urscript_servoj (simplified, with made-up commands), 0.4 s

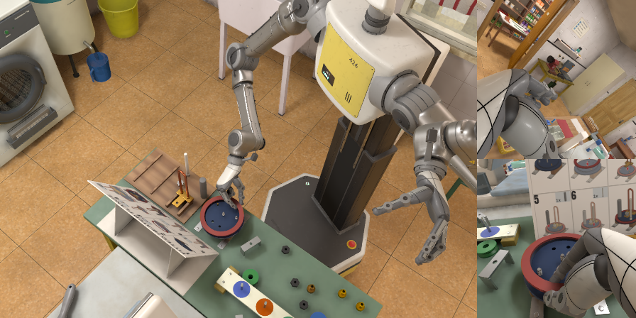R joints 21 33 -74 99 -10 -34 108, 474 15 870, -8 62 -78, 100 6 -5, 4, tips 16 35 134, 17 60 136, 7 49 67, -11 47 59. L joints -13 78 69 143 -133 106 -44, 398 520 1517, 97 9 -22, 10 -99 5, 104, tips 9 10 133, 25 -112 135, 6 -113 135, -11 -113 131. Torso joints 930. Base. Camera 890 697 2363, -29 -47 -83, -87 48 3
right: servoj([0.3614, 0.5792, -1.2912, 1.7250, -0.1694, -0.5857, 1.8853])
right: rq_move(245)
right: set_thumb([0.016, 0.035, 0.134])
right: set_index([0.017, 0.060, 0.136])
right: set_middle([0.007, 0.049, 0.067])
right: set_ring([-0.011, 0.047, 0.059])
left: servoj([-0.2220, 1.3647, 1.2122, 2.5037, -2.3210, 1.8558, -0.7730])
left: rq_move(0)
left: set_thumb([0.009, 0.010, 0.133])
left: set_index([0.025, -0.112, 0.135])
left: set_middle([0.006, -0.113, 0.135])
left: set_ring([-0.011, -0.113, 0.131])
set_torso([0.930])
set_base([0.000, 0.000, 0.0000])

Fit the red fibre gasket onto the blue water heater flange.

right: servoj([0.3379, 0.5657, -1.2781, 1.7063, -0.1988, -0.5793, 1.8852])
right: rq_move(255)
right: set_thumb([0.019, 0.054, 0.128])
right: set_index([0.020, 0.042, 0.128])
set_base([0.000, 0.000, 0.0002])
